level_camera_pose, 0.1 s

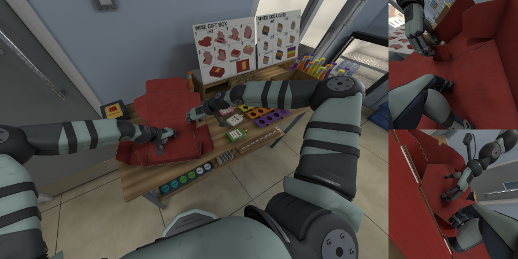R 6 489 440, -7 92 40, -99 -1 -15, 32, tips 12 17 104, 17 62 105, 3 62 105, -10 62 102. L -125 557 356, 0 100 4, -62 3 -78, 81, tips 11 10 102, 17 -86 105, 4 -88 105, -10 -90 102. Base. Camera 1369, 0 79 62, 100 0 0
R502622360493592540401499485032t500500500i500500500m500500500r500500500 L469639339500600504438503422081t500500500i500500500m500500500r500500500 B500500500

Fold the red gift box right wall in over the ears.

R501622360493592539401499485015t506517498i501487499 L468644337499600500438499422069t511496501i500497499m501520502r500501500
